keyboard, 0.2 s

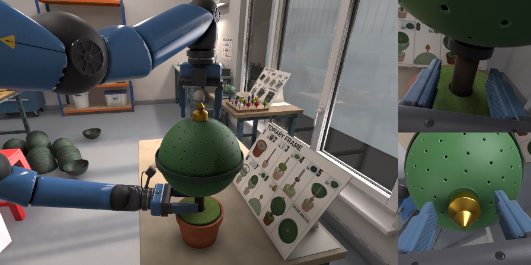R 5 181 563, 0 100 0, 99 0 -14, 76. L -13 460 562, 100 5 2, 2 0 -100, 60. Base. Camera 595, 0 39 92, 100 -1 0

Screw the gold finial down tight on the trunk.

R> d1 r13 w5 i3 l1 L> a30 r3 w5
